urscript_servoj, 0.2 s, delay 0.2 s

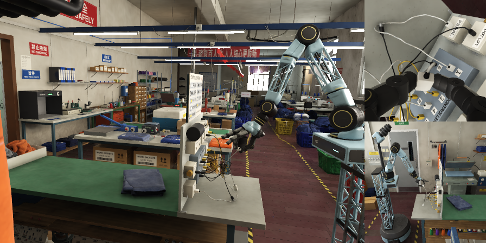R joints 46 26 39 142 21 -16 -54, 605 -69 328, 56 4 -83, 79 30 54, 16, tips 0 -22 175, 30 95 176, 0 17 177, -30 107 171. Torso joints 711. Base. Camera 876 1412 702, 4 -99 -15, -100 -5 3
servoj([0.8054, 0.4468, 0.6766, 2.4697, 0.3578, -0.2771, -0.9470])
rq_move(229)
set_thumb([0.000, -0.022, 0.175])
set_index([0.030, 0.095, 0.176])
set_middle([0.000, 0.017, 0.177])
set_ring([-0.030, 0.107, 0.171])
set_torso([0.711])
set_base([0.000, 0.000, 0.0000])

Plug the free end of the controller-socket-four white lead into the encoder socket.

servoj([0.6312, 0.4027, 0.4993, 2.3510, 0.2236, -0.1013, -1.1848])
rq_move(254)
set_thumb([0.000, -0.001, 0.166])
set_middle([0.000, -0.015, 0.161])
set_ring([-0.030, 0.108, 0.170])
